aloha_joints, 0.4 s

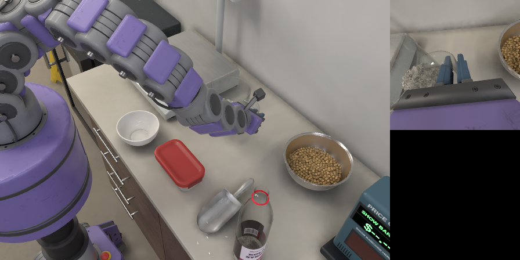R joints 11 21 34 20 65 12 40, 615 -308 145, 81 14 -57, 11 -99 -9, 14. Torso joints 301. Camera -47 -759 942, 45 50 -74, 74 -68 -1
[0.190, 0.371, 0.591, 0.349, 1.126, 0.203, 0.701, 0.15, 0.301]

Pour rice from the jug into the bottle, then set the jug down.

[0.223, 0.434, 0.511, 0.341, 1.369, 0.247, 0.597, 0.00, 0.302]
